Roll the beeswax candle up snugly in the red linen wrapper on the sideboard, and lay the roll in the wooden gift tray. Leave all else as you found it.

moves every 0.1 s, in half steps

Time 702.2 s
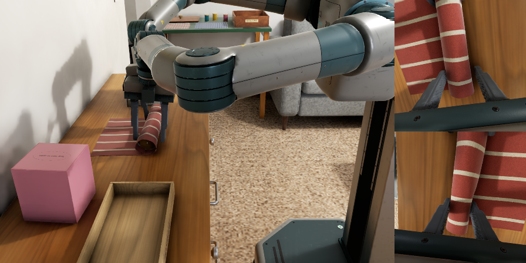C525 R465619529515599493401515504044e502525603 L464618491485599507599515497065e504549408

R508498496494498432500 L496500504504502566500
R506496496495498448500 L498502504503502552500
R506496498498498464500 L498500504504500536460e509512488
R504496500499500486500 L500500502501500514460
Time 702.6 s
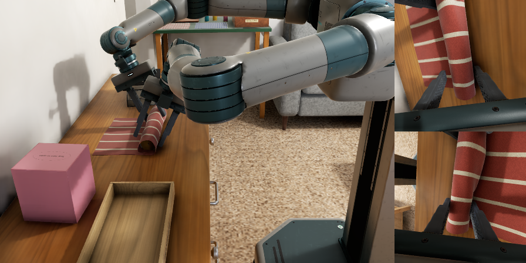C525 R466619529542590491410543503044e499536592 L463619492458590509590543497049e507551403

R502496502500500506521 L500498500500500494460
R500496502500498528500 L500496500500500472490
R496494504501498548500 L500496500499500454490
R492492504502500564500 L502496502497498438490
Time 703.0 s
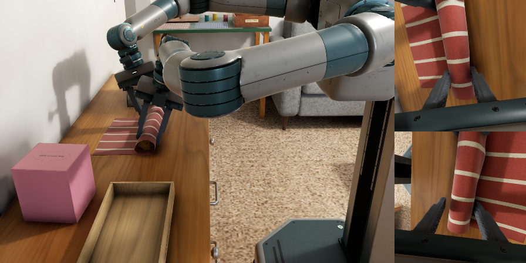C525 R465618529528596492404529503065e500533596 L463619491472595509596529497044e507549404

R492494502502500574500e528414566 L504496502496500426490
R492494500502500580500 L506494504496500420490
R494498500501498582500 L506494504499500418500
R496500498502498576500 L506496502498500424500
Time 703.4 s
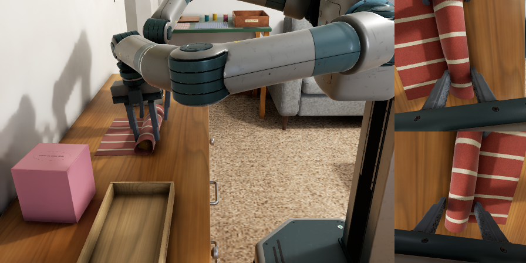C525 R463618530484599494401484504065e504518605 L463619491516599507599485497044e502548415

R498500496500498566500 L506496502498500432500
R498500496499498552500 L504496502499500448500
R498500498498500536460 L504498502500500466500
R500498498499500516460 L502498502499500488500
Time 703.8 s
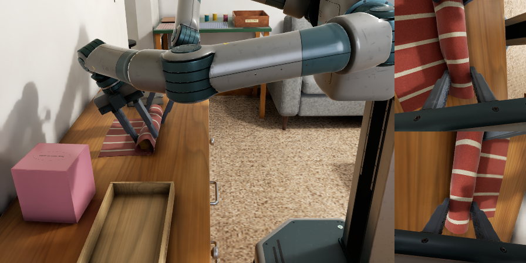C525 R463619529458590493409458503046e505514605 L463619492543590507590457498044e497552428

R500498500498500494460 L502496500500502508521
R498496500500500472490 L500494500502502528500
R498496502499502454490 L496492500503502546500
R500496500497502438490e488544499 L492494498503500562500e523472413
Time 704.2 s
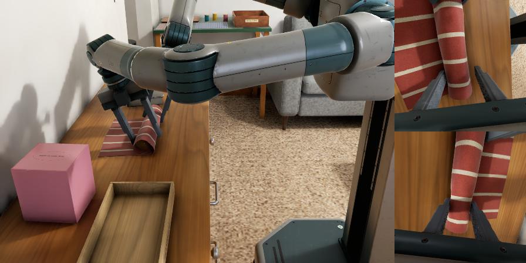C525 R462618529471596494404471503044e506514605 L463618492529596507596471497065e498550424

R504496498496502428490 L492494500504500574500
R506498498494500420500 L492496500504500580500
R508498498495498418500 L494496502505502582500
R508500496494498422500 L496500504506502576500
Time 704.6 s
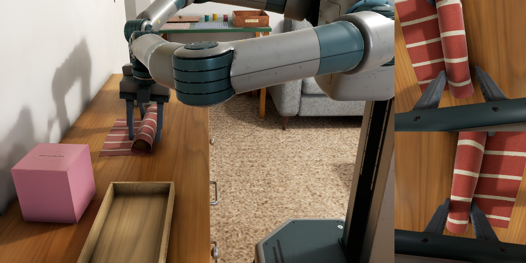C525 R462618530514599492401514504044e502524602 L461618491485599507599516497065e504546410

R508500496496498430500 L496500504504502566500
R508500496497498446500 L496502504503500552500
R508500498498500462500 L498500504502500536500
R506498500499500478500 L500500504503500522500
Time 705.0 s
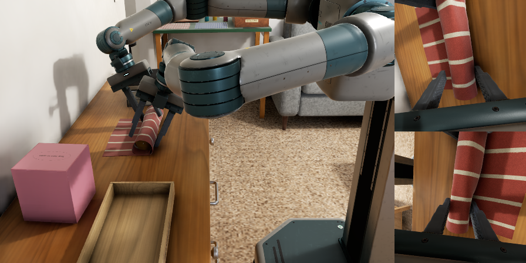C525 R463618529543590491410543503044e498536589 L460619492458590509590543497065e507549404

R506498500499500490500
hold
hold
hold
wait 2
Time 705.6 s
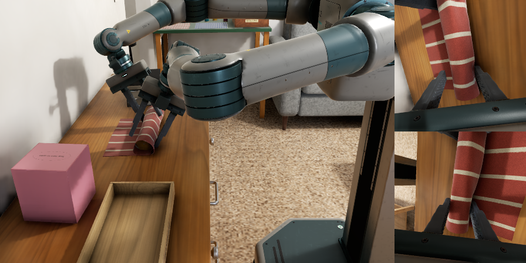C525 R463618529545589490411545503044e498538587 L460619492455589510589546497065e507550403

R502498502500498508500 L502498500498500492460
R500498502501498516521 L502496500499500484460
R496496502500500532500 L502496500498500468460
R496494504501500546500 L500494500499500454490
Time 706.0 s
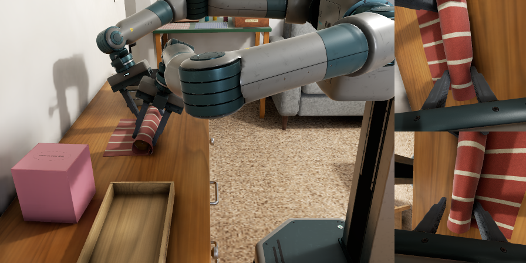C525 R463619529538592491408539503065e499535590 L460619491462592509592539497045e507549404

R492492504502500564500 L502494502497500438490
R494492504502500574500 L504492502496500428490
R494494502502500580500 L506494504496500420500
R496496500501500582500 L506496504497500418500
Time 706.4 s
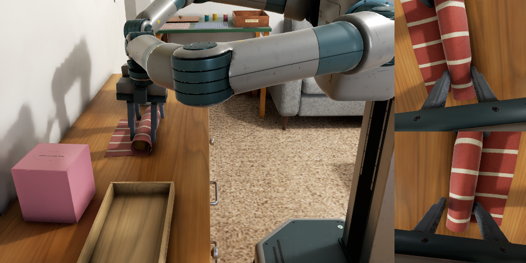C525 R461618530501600493400501504065e503522603 L460619491498600507600502497046e502547412

R496500498500498576500 L508496504498500424500e462514610
R498500496500498566500 L506498502500500434500
R498500496499498550500 L506498502499500450500
R498500496498498536460 L504498502500500466500
